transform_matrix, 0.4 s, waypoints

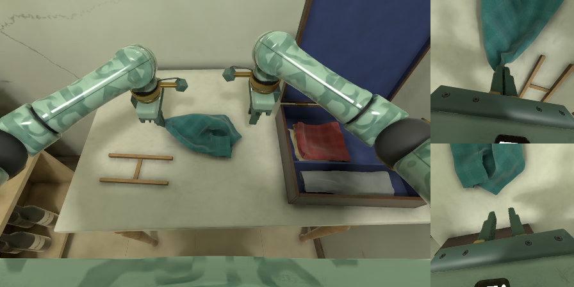R 519 -109 99, 4 4 -100, 100 -1 4, 26. L 518 165 78, 10 0 -100, -100 1 -10, 2. Base. Head 0 58. Camera 133 0 566, 53 0 -85, 0 -100 0
right matrix: 0.008 0.999 0.040 0.519 0.999 -0.009 0.044 -0.109 0.044 0.039 -0.998 0.099; gripper: 0.026
left matrix: -0.011 -0.995 0.096 0.518 -1.000 0.011 0.001 0.165 -0.003 -0.096 -0.995 0.078; gripper: 0.002
base: 0.000 0.000 0.000
head: 0.001 1.013

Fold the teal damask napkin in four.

right matrix: 0.010 1.000 0.016 0.504 1.000 -0.010 0.016 -0.057 0.016 0.016 -1.000 0.069
left matrix: -0.011 -0.995 0.095 0.518 -1.000 0.011 0.001 0.165 -0.002 -0.095 -0.995 0.078; gripper: 0.004
